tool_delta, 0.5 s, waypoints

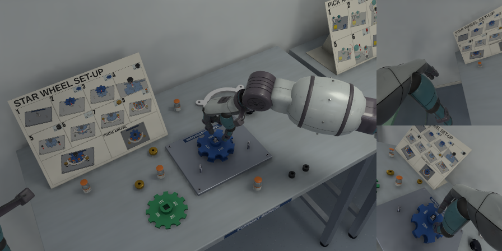R 44 867 786, -2 100 0, -79 -2 62, 17, tips 21 31 153, 23 82 155, 9 55 79. L -407 631 310, -1 100 0, 75 0 -66, 119, tips 22 14 152, 30 -130 154, 6 -130 154. Camera 946, -4 72 69, 100 6 0

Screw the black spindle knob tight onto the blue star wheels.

R297492492502497565515t500491501i499512499m500499514 L500500500
